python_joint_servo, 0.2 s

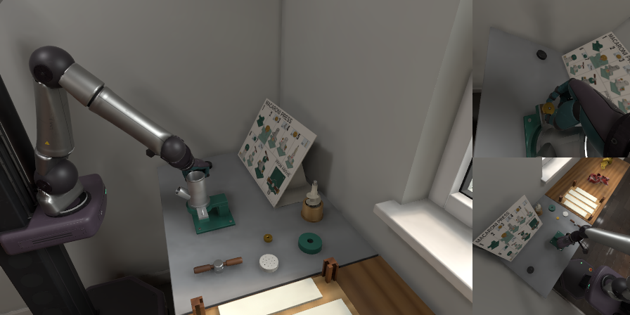R joints 27 21 11 114 49 43 -107, 471 -14 102, 0 0 -100, 60 80 0, 10, tips 10 30 124, 20 64 126, 6 45 69, -9 41 63, -22 40 57. Torso joints 613. Base. Camera 403 -882 700, 22 84 -50, 96 -28 -5
arm.servo_j([0.470, 0.365, 0.184, 1.994, 0.857, 0.748, -1.874])
arm.gripper.move(0.010)
arm.move_thumb(0.010, 0.030, 0.124)
arm.move_index(0.020, 0.064, 0.126)
arm.move_middle(0.006, 0.045, 0.069)
arm.move_ring(-0.009, 0.041, 0.063)
arm.move_little(-0.022, 0.040, 0.057)
torso.move(0.613)
base.move(0.000, 0.000, 0.000)

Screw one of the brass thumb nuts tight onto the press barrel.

arm.servo_j([0.470, 0.364, 0.184, 1.995, 0.856, 0.747, -1.873])
arm.gripper.move(0.000)
arm.move_thumb(0.018, 0.043, 0.120)
arm.move_index(0.017, 0.051, 0.122)
arm.move_ring(-0.009, 0.041, 0.062)
arm.move_little(-0.021, 0.040, 0.056)
